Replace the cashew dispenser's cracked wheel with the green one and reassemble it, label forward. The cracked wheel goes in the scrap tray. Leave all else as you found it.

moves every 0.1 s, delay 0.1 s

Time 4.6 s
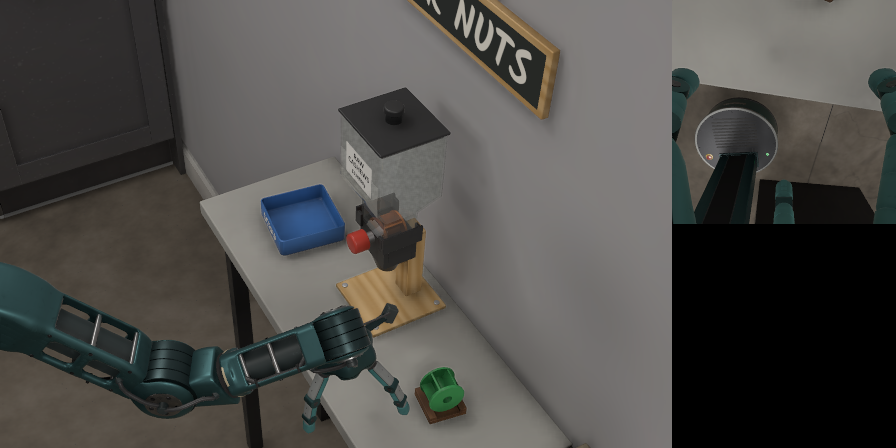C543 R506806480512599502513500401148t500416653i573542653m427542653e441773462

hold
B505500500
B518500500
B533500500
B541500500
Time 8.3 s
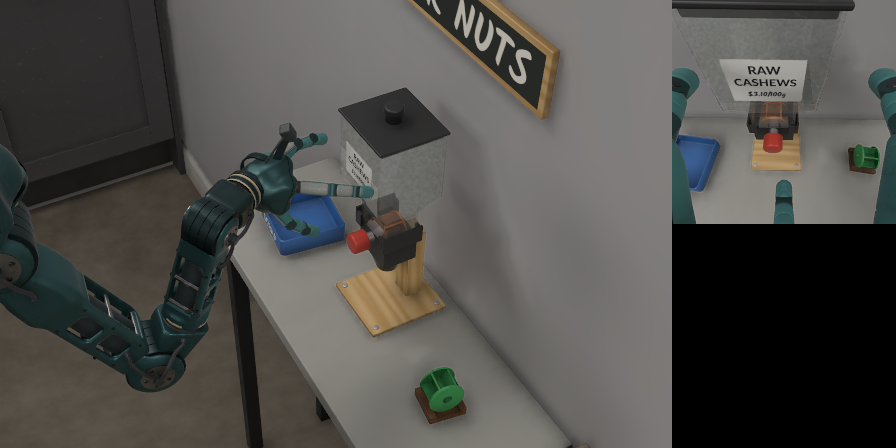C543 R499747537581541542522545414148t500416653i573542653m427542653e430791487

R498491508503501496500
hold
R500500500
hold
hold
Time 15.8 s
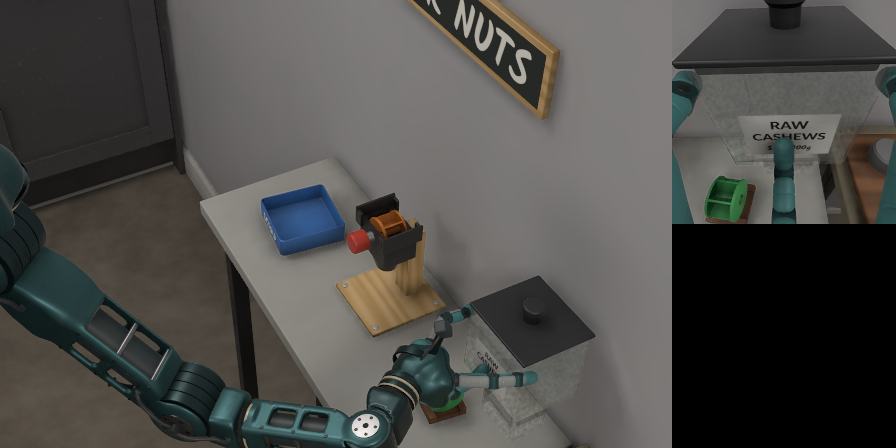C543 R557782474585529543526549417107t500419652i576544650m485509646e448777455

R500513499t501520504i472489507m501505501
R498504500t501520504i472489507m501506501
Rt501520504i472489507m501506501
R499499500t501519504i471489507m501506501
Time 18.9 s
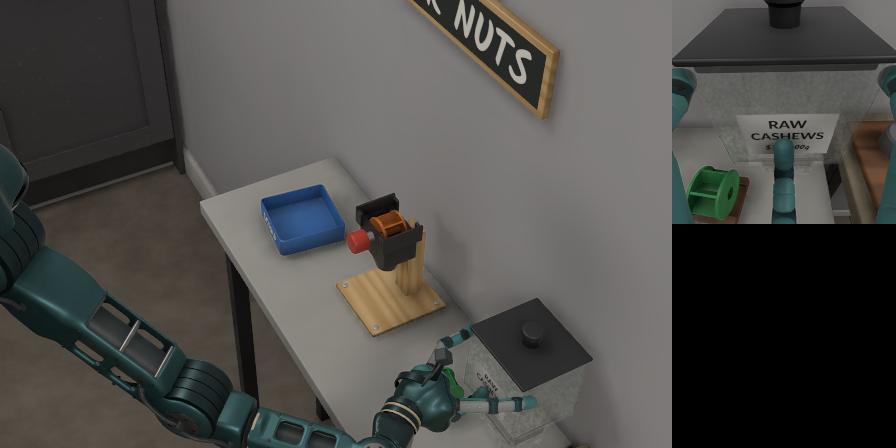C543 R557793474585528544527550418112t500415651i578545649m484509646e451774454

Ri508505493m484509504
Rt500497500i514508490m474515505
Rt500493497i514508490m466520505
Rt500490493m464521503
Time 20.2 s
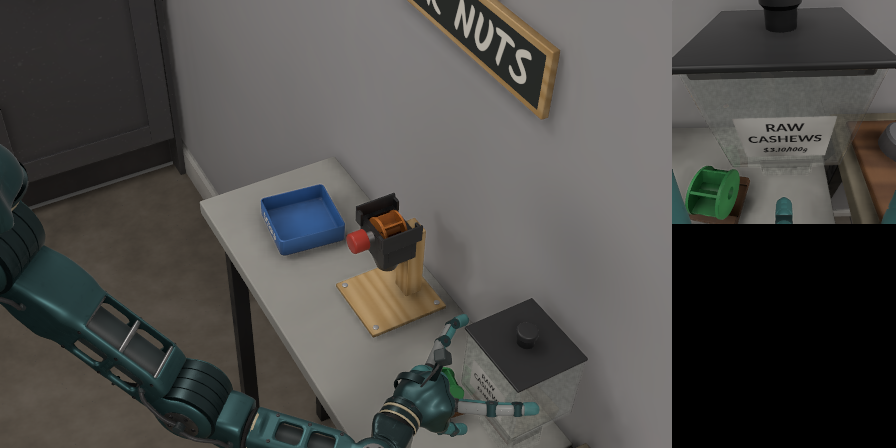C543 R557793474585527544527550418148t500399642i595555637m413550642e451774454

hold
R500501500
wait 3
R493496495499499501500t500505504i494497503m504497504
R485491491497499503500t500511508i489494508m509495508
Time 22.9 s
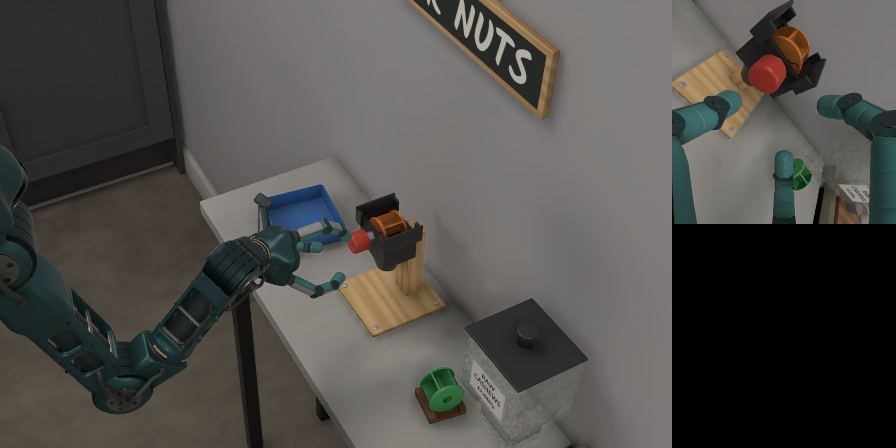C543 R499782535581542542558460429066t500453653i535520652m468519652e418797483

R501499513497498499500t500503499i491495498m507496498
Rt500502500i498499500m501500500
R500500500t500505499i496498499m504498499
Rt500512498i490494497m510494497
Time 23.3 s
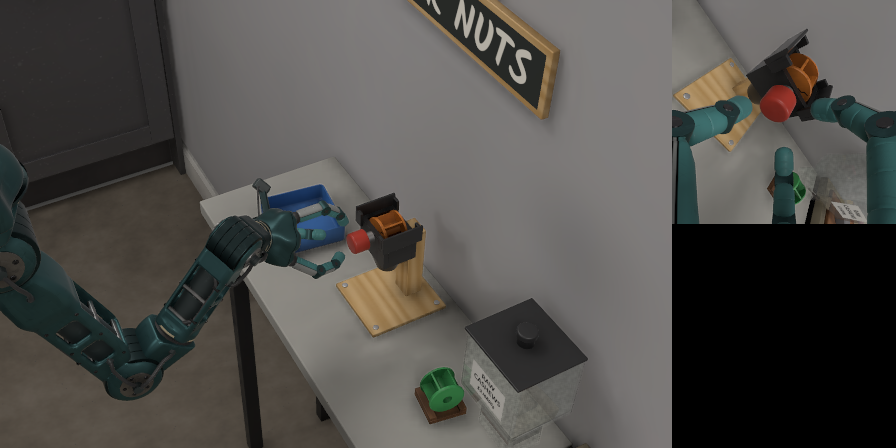C543 R499782542580542542559455433054t500461652i530517652m472516651e420796487

R502500501t500500501i500500501m498501500
R508504504t500498501i504502502m494503502
R514509507
R517511509t500499500i503502500m496502501
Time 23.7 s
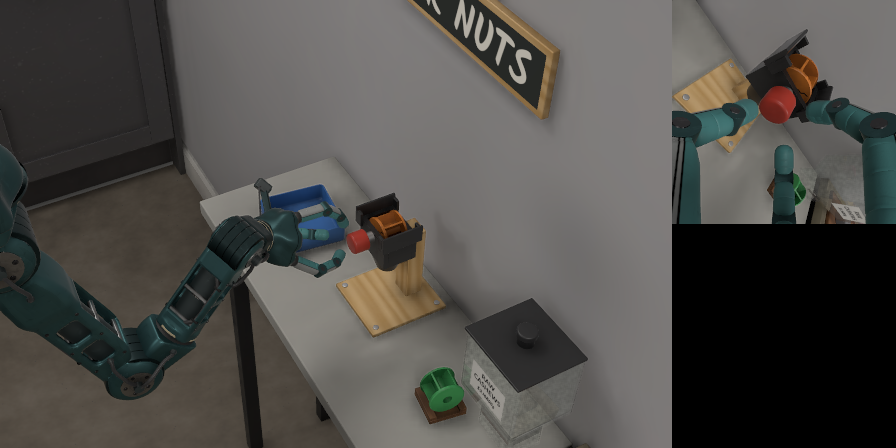C543 R501782542580542542559455433049t500465652i528516652m473516652e421795487

R517511510
R514509508
R510506506
hold
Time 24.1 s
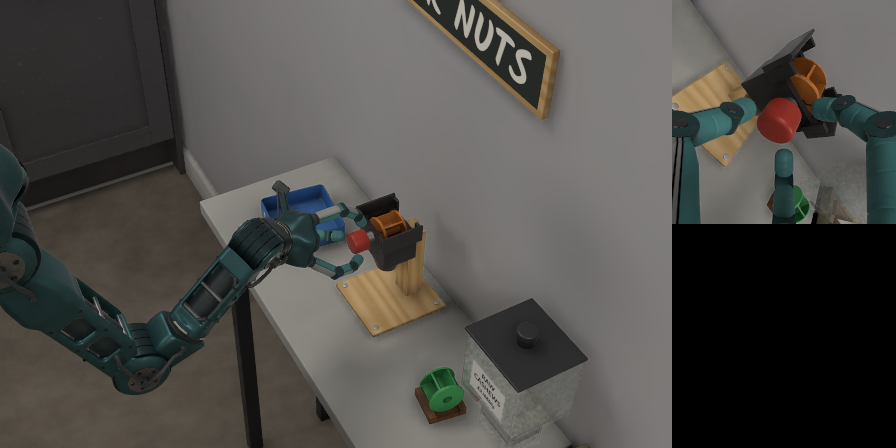C543 R507787546580542542559455433055t500464653i531518652m469518653e423794488

R501501501
hold
hold
Rt500505500i496498500m505497500
hold
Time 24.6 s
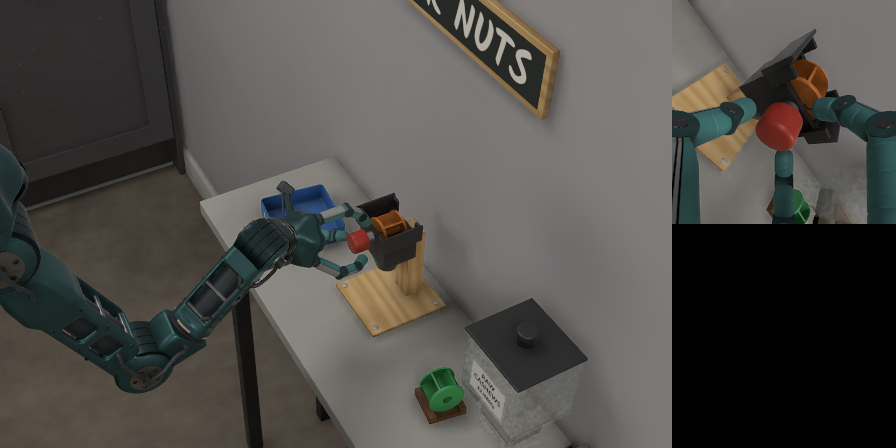C543 R509788547580542542559455433055t500464653i531518652m469518653e424794489

Rt500505500i496498500
Rt500505500i496498500m505497500
Rt500505500i496498500
Rt500505500i496498500m505497500
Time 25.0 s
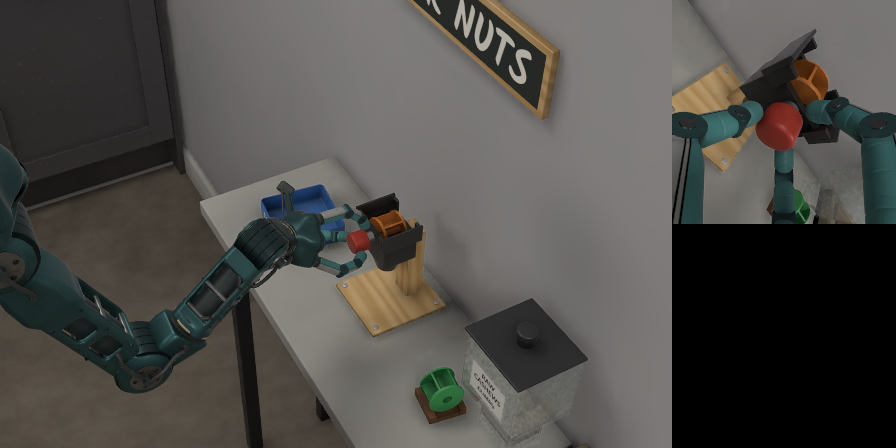C543 R509788547580542542559455433042t500471652i526515652m475515653e424794489

Rt500501500i496498500m501500500
Rt500500499i496498500
Ri496498500
Ri496498500
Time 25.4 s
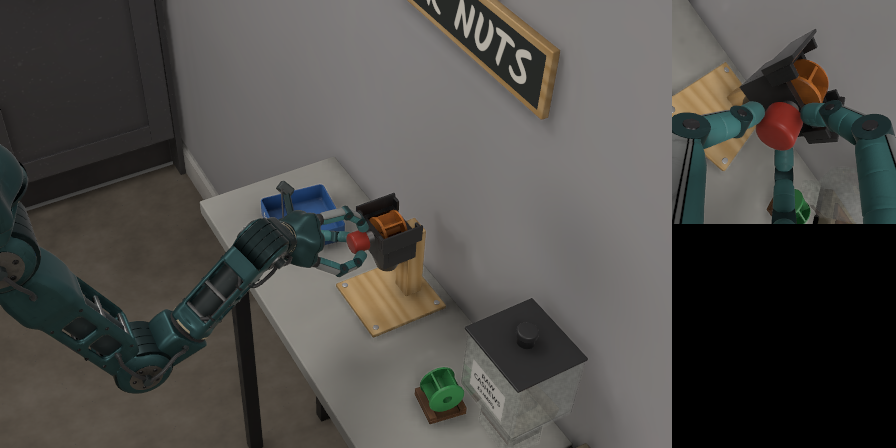C543 R509788547580542542559455433038t500472653i521512652m475514653e424794489

Ri496498500
Rt500499500i496498500
Ri499499500
Rt500512496i486492493m516491493
Rt500521492i476486485m527485486
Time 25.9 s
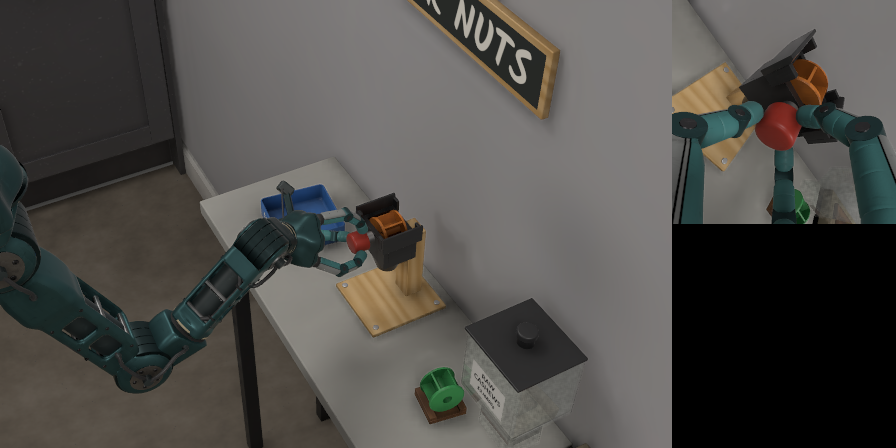C543 R509787547580542542559455433035t500471652i518510653m475514653e424794489

R500500500t500517493i479488487m523486488
Rt500520491i477487484m527485484
Rt500523489i473485481m530482481
Rt500524488m531482480
Ri472484480m532482480
Rt500525488i472484479m532481479
R496500498t500525487i471483478m533481478
R490500495t500526486i470483477m534480477
R483500491t500528485i468482475m536479475
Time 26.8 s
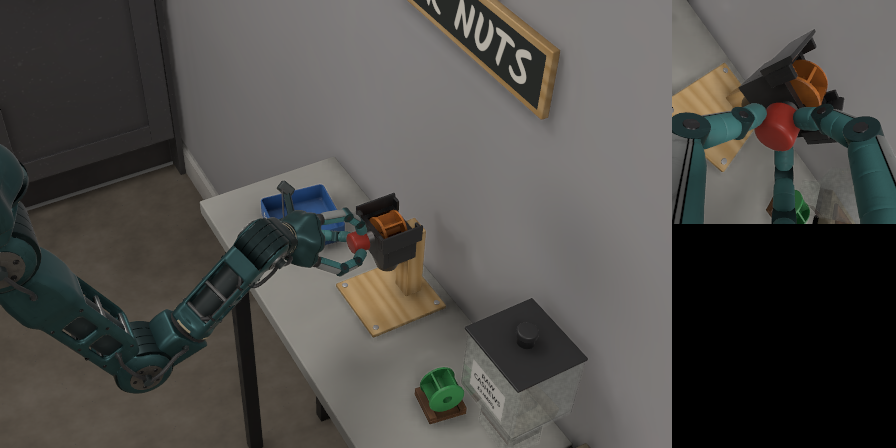C543 R509787547580542542559455433030t500474651i516509651m477513652e424794488

R479499488t500531483i465480471m539478471
R479500489t500531482i464480469m540477469
R479500489
R478504486i465480470
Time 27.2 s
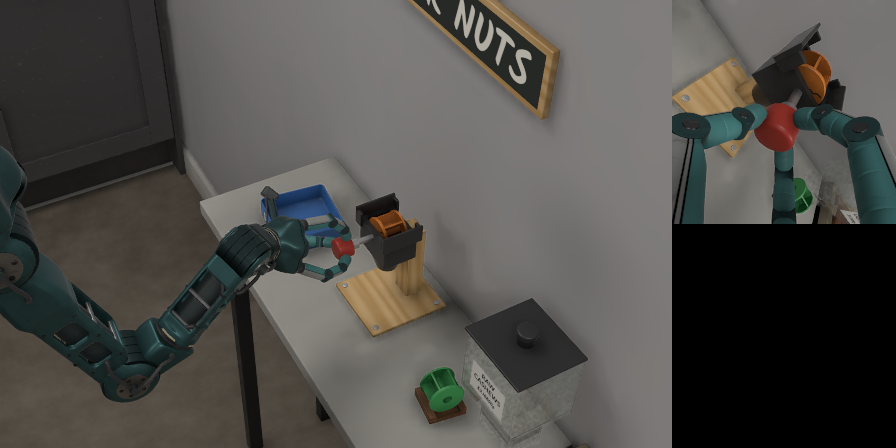C543 R501787543580542542559455433030t500474651i515509651m477513652e418796486

R477511479499500501500
R483522474498500503500
R495532472497500505500
R504539471497500506500
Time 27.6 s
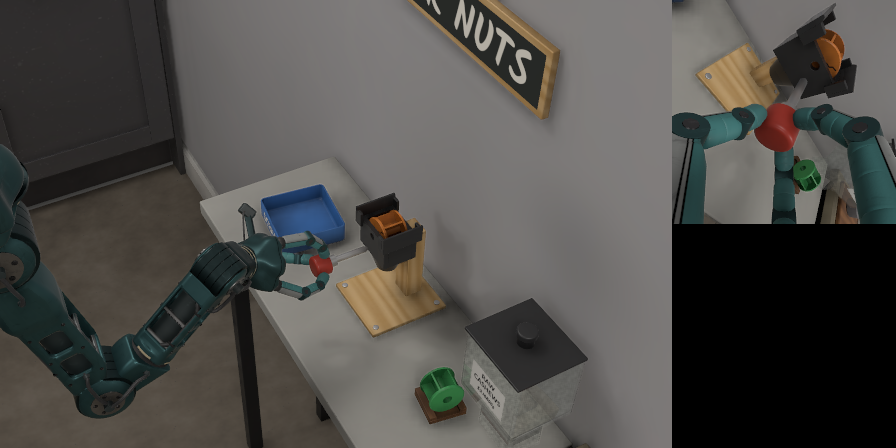C543 R492792535580544542560455433029t500474651i515509651m477513652e409800480

R508543471497500506500
R508541472497500506500
R506538474497500506500
R504532477497500505500
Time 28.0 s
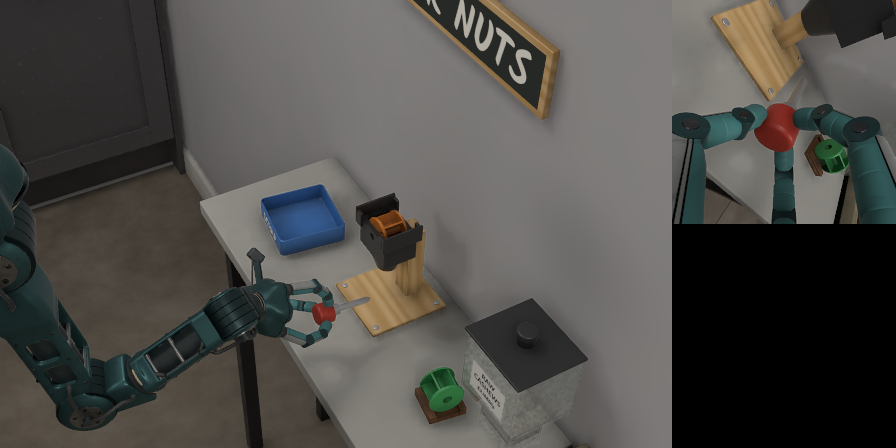C543 R495809523575552540563458435029t500474651i515509651m477513652e404801476

R503525482498500503500
R502516489498501502500
R501507495499501501500
hold
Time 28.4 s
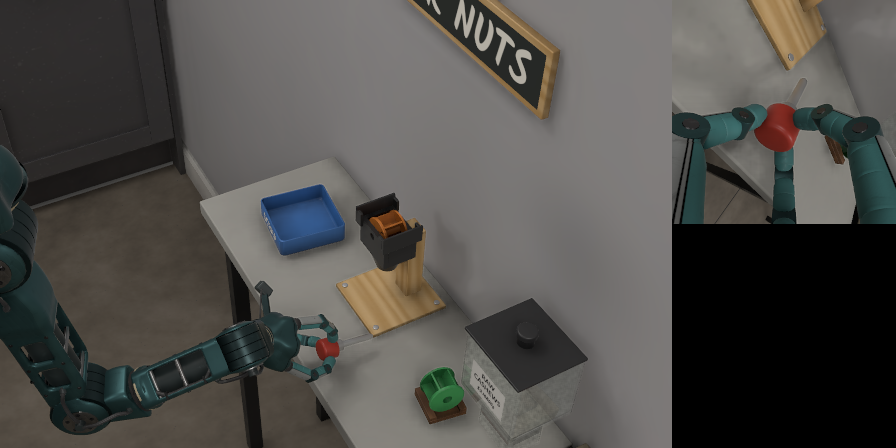C543 R496820515573557538566459436029t500474651i515509651m477513652e403801475

R500500500
hold
R500503501
R500508501
R499511500501500499500
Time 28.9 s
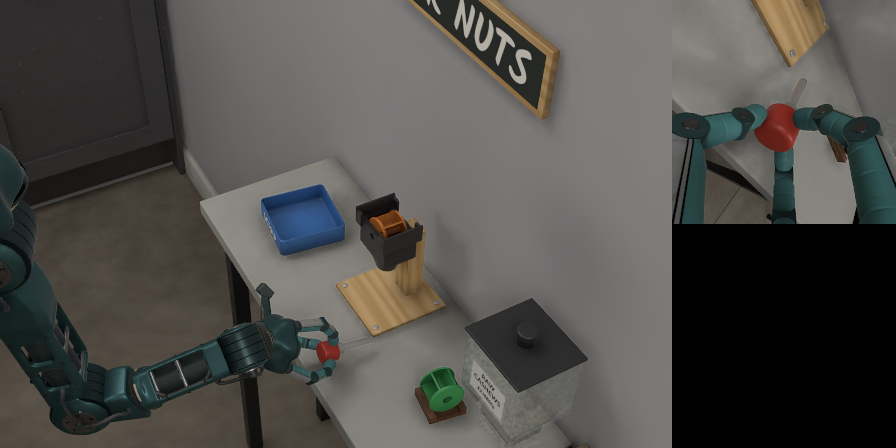C543 R496821515573557538565459436029t500474651i515509651m477513652e403801475

R499510500
R499508500500500499500
R500506500500500499500
R500505500
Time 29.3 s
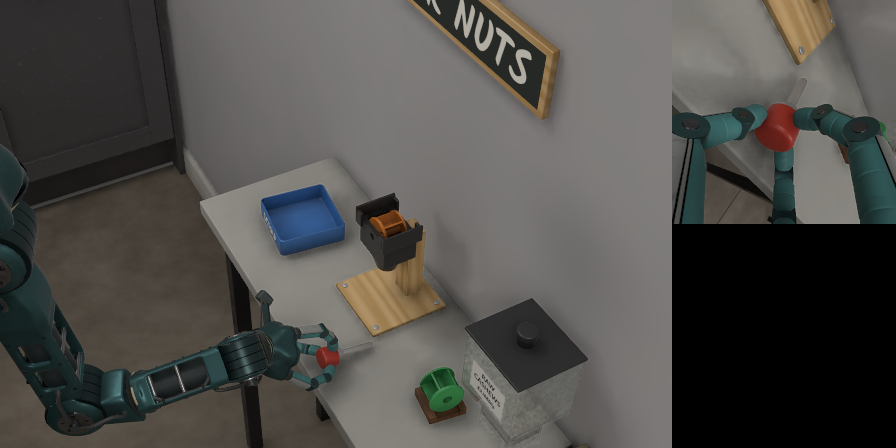C543 R496825515573556538565459436029t500474651i515509651m477513652e401801474

hold
hold
Rt500524488i471485480m532482479
Rt500509497i489494495m512493495
Rt500499500i501500500m500500501
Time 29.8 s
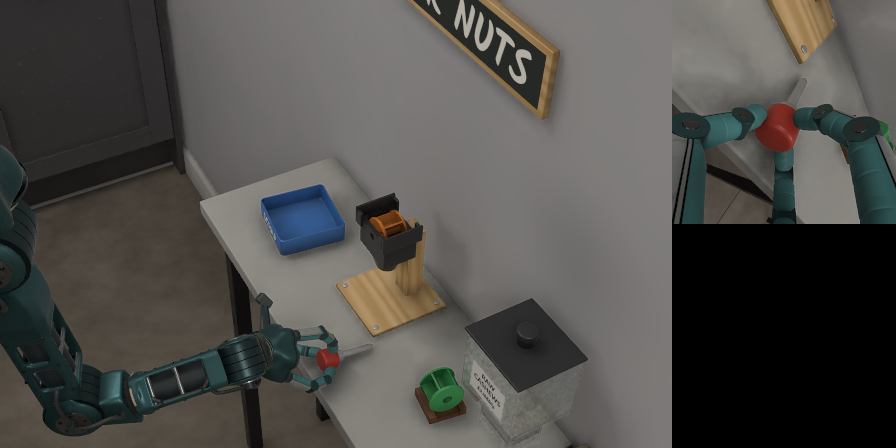C543 R496826515574556538565459436030t500474651i515509651m477513652e401802474

Rt500499500m499500500
Rt500499500i501501500m499501500
Rt500499499i501501499m499501499
Rt500494500i506504500m496502499
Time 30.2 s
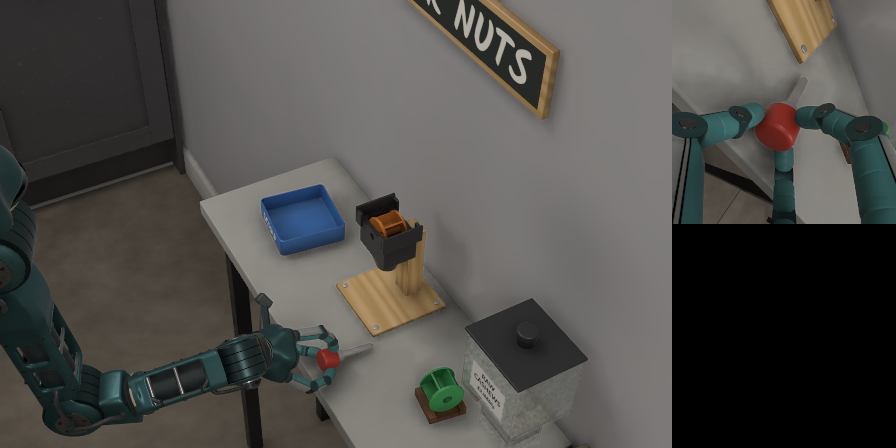C543 R496826515574556538565459436035t500472652i517510652m475514653e401802474

Rt500486500i518510500m490506499
Rt500488501i519511500m491505500
Rt500494501i511507501
R500498500t500500501i503502501
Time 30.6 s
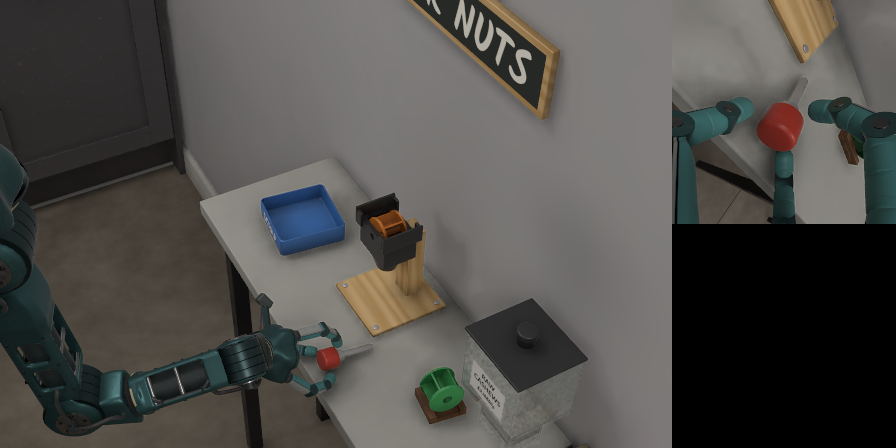C543 R496827515574556538565459436059t500460652i531518652m468519652e401802474

R498490499
R497479500500501500500
R501468505501505501500
R507461512501510503500
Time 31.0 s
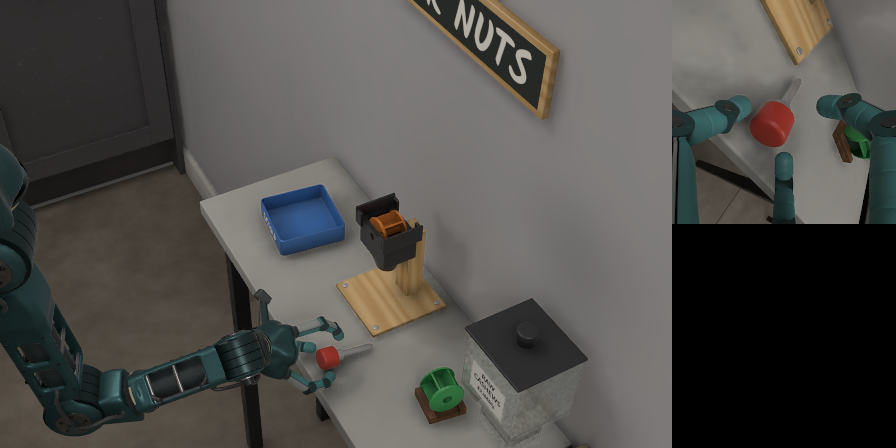C543 R495823515574556538564459436063t500460653i535520653m466520652e401802474

R513458519501514505500
R517458523502516505500
R518459524502517505500
R518460524502518505500
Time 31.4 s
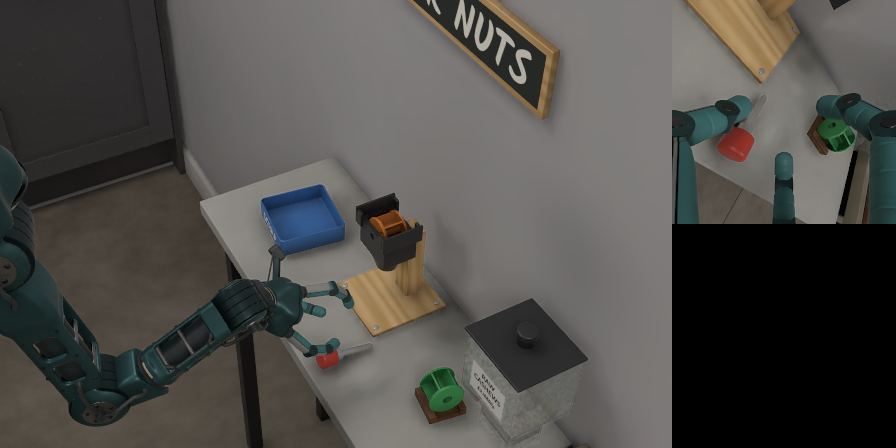C543 R500806521576560525554463424063t500460653i535520653m465520652e411799479

R517459524502518506500
R517459524502518506500
R518460524502518505500
R517462523502517505500
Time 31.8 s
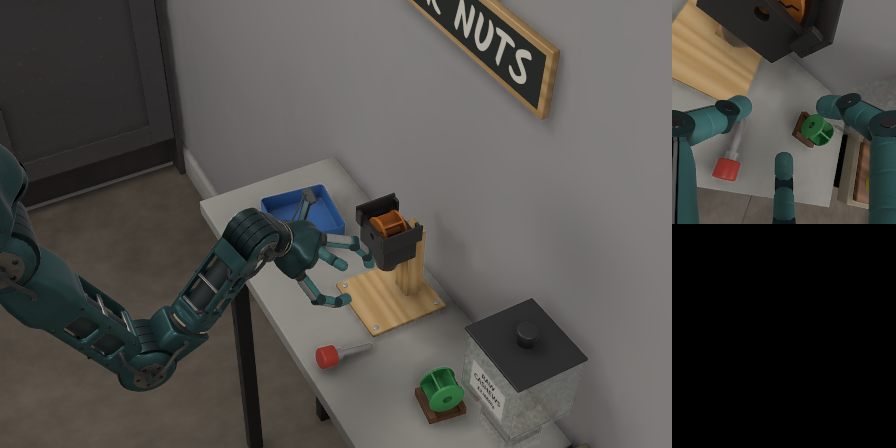C543 R507789530575565507535469412063t500460653i535520653m465520652e427792491

R515467521502517506500
R514474518502517506500
R512481516502517505500
R511485514501517505500
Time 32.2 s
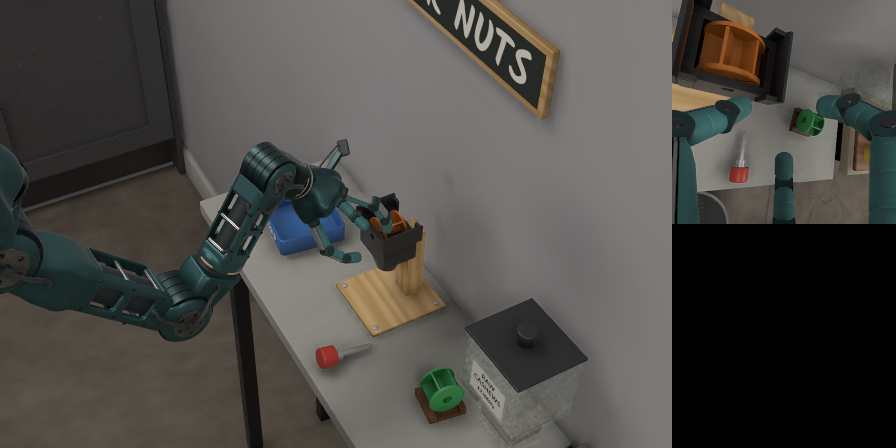C543 R514775539569572490514474405063t500460653i535520653m465520652e440779504

R510489513501517505500
R509491513502518505500
R509494511502518505500
R508495511502517505500
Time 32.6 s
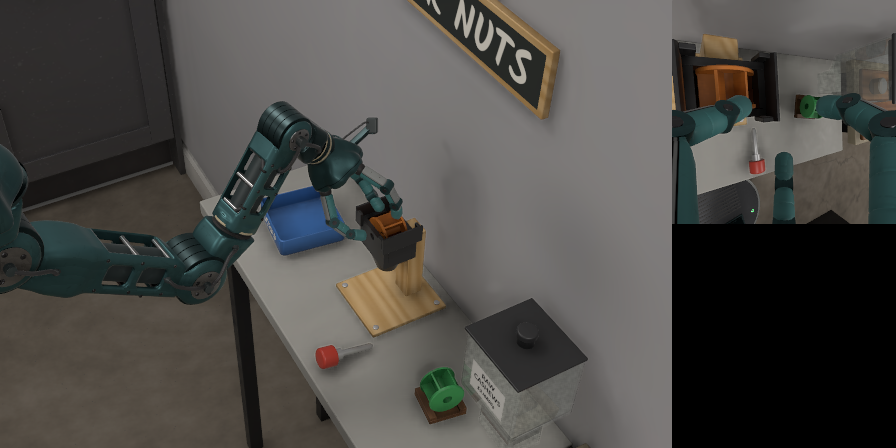C543 R518771544559577475491476403063t500460653i535520653m465520652e445768514

R508498509502517505500
R507499509502517505500
R507500509502517505500
R507500508502517505500
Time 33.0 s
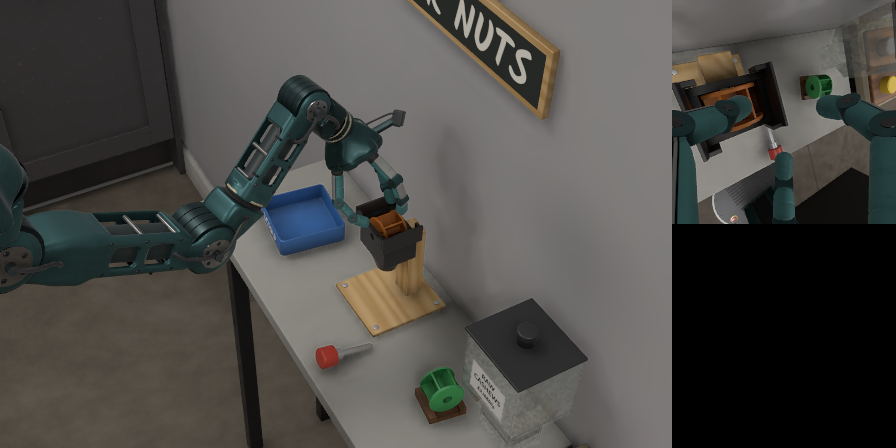C543 R521770548544582464469477408063t500460653i535520653m465520652e449758520

R507501508501516505500
R507502507501515504500
R505502506502512503500
R503501504502509503500
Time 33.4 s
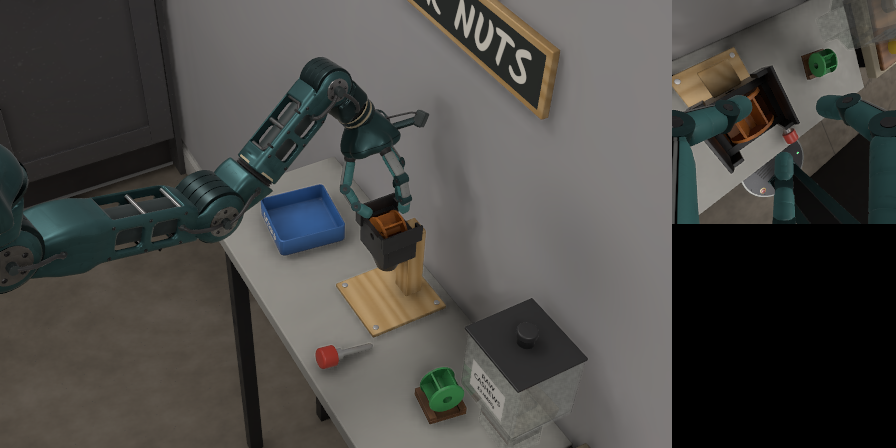C543 R524770551529585456449475418063t500460653i535520653m465520652e452746524

R502500502
R501500500500501500500
R500500500
R499500500500500500500
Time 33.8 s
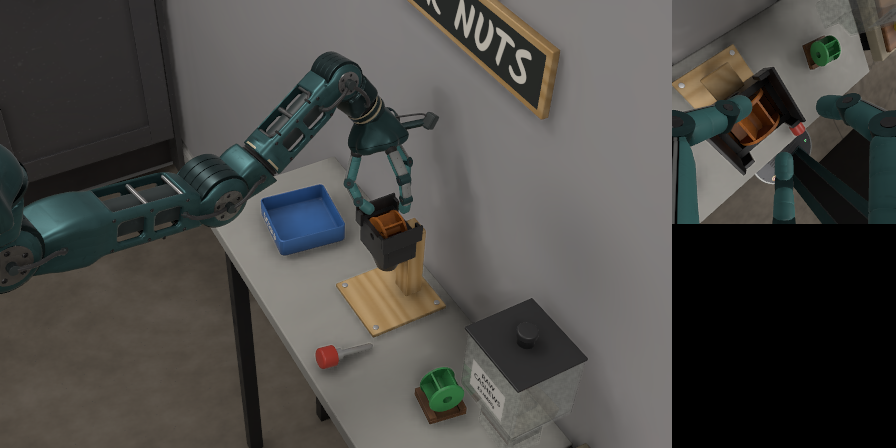C543 R525770552523587456443475422063t500460653i535520653m465520652e454741525

hold
R500501500
R501507500
R501514500
R501517500
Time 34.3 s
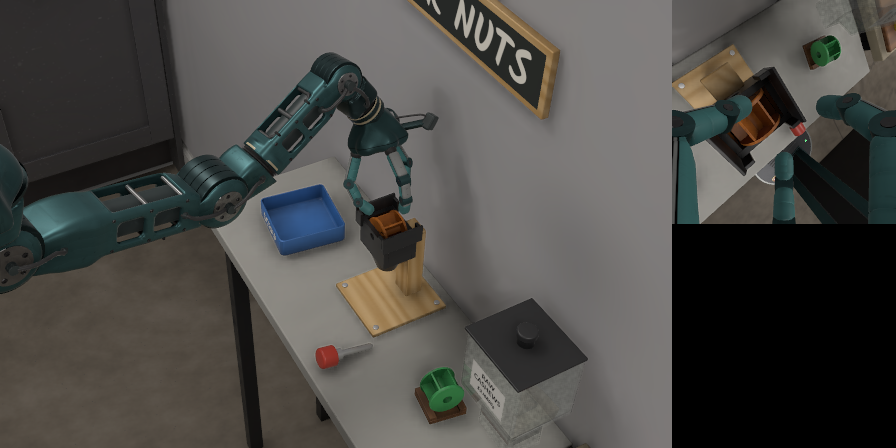C543 R524771552523587456443475422063t500460653i535520653m465520652e454741525

R501516500
R500514500
R500510500
R500505500
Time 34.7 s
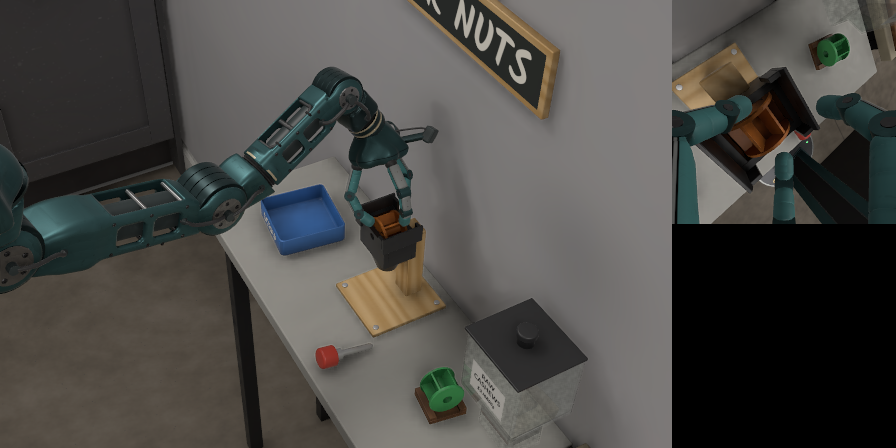C543 R525778552523587455443475422063t500460653i535520653m465520652e453744524

hold
hold
Rt500503500i497498500m502499501
Rt500509500i492496500m507496501
Rt500512500i489494500m510494500
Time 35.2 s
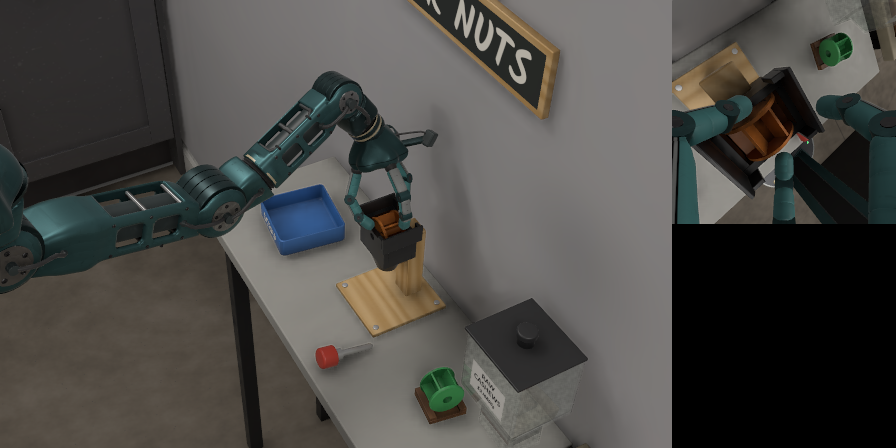C543 R525779552523587456443475422062t500461653i534520653m466520652e453745524

Rt500505500i496498500m505497500
Rt500503498i495497498m506497497
Rt500508496i491495496m512493495
Rt500513495i486492494m517490493
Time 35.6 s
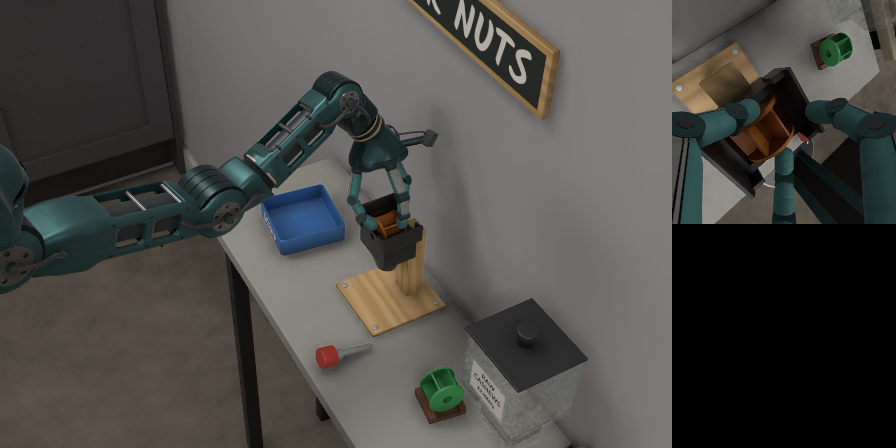C543 R525779552523587456443475422048t500467653i526515652m471517653e453745524

Rm515491494
Rt500515496i493496497m517490494
Rm516490494
Rt500514496
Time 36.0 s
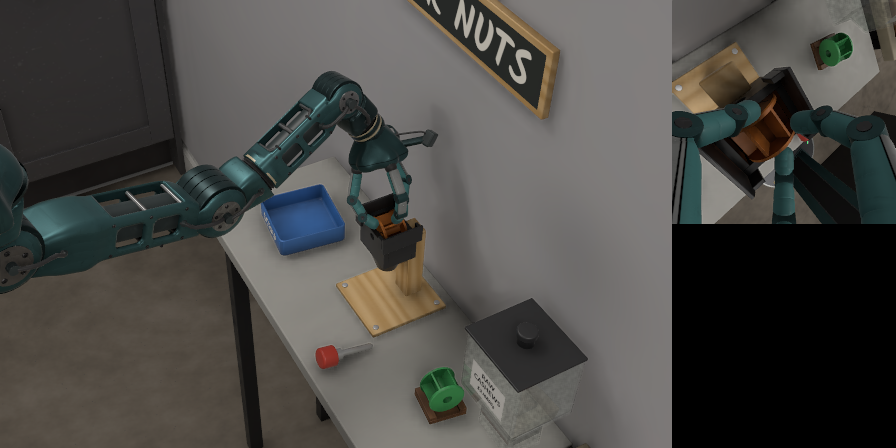C543 R525779552523587456443475422036t500468652i513507647m472516652e453745524

R500499500
R500492500
R500484500
R500479500
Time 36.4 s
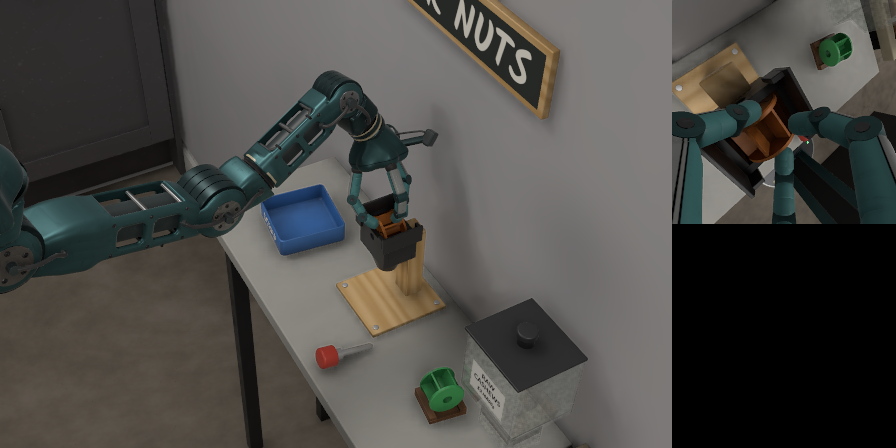C543 R525779552523587455443475422035t500469652i512507646m472516652e453744524

R499475500
R498467502500499500500
R496461505500498500500
R486468517500492500500
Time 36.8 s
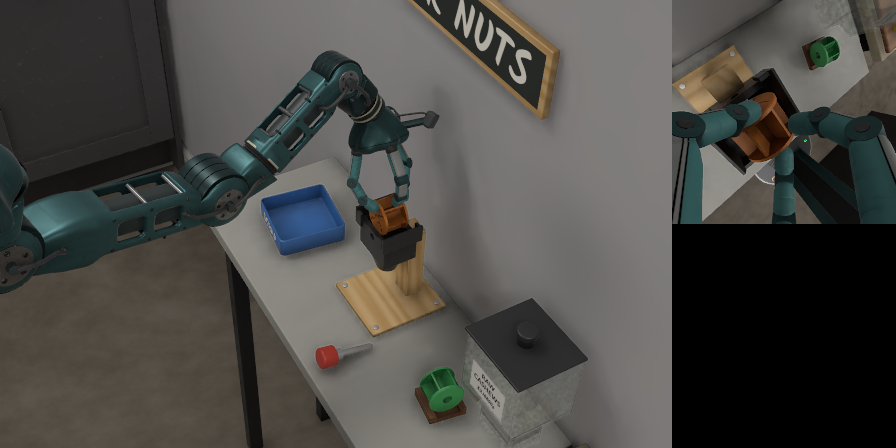C543 R525768552523587456443475421035t500469652i512507646m472516652e454739525

R476480529500486500500
R471497536499482500500
R471510537499482500500
R473525535500483500500
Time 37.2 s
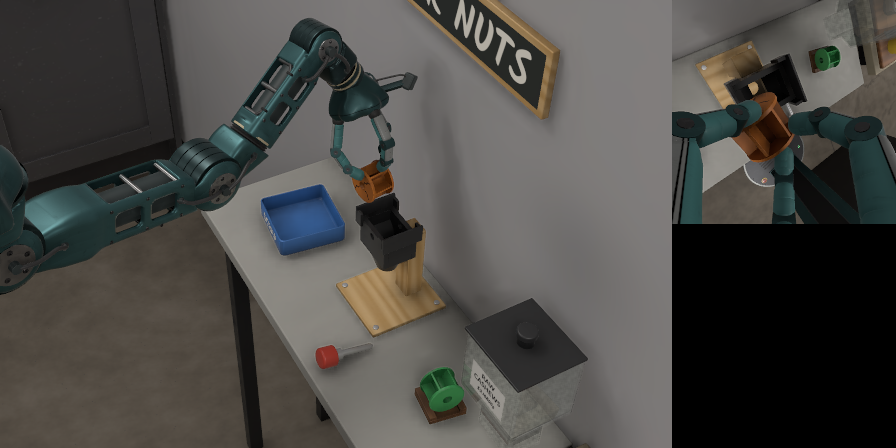C543 R517759563531587460458475413035t500469652i512507646m472516652e450737531

R475534532501484500500
R476538529500485501500
R476538529500485501500
R476539530500485500500
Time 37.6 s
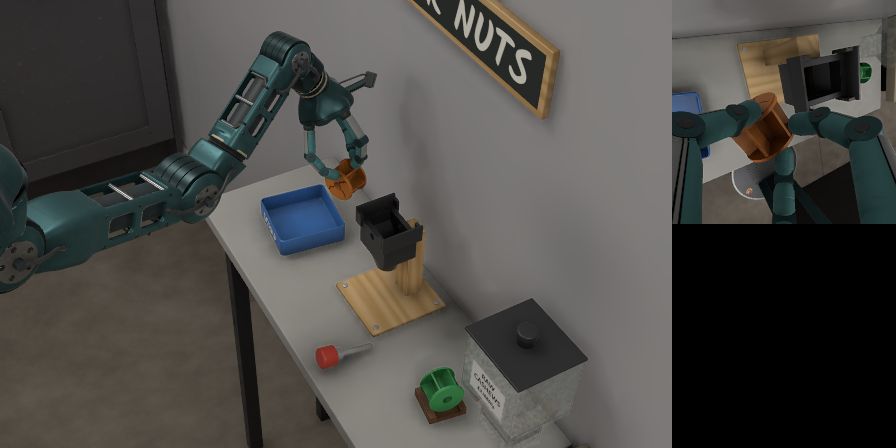C543 R506771577539587468480475405035t500469652i512507646m472516652e442748534

R476540531500485500500
R476539530500485500500
R476538529501485500500
R477537528501485500500
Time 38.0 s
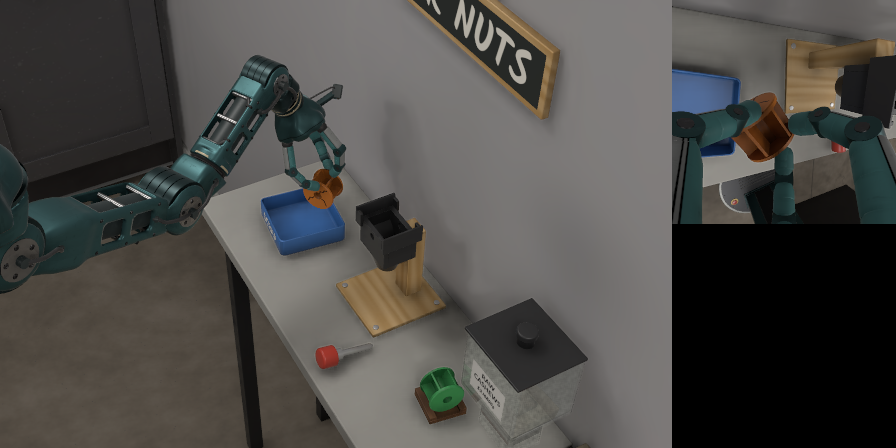C543 R497788590545586477501474403035t500469652i512507646m472516652e435755535

R479534527500486501500
R483528521500489501500
R488519516501492500500
R494510508
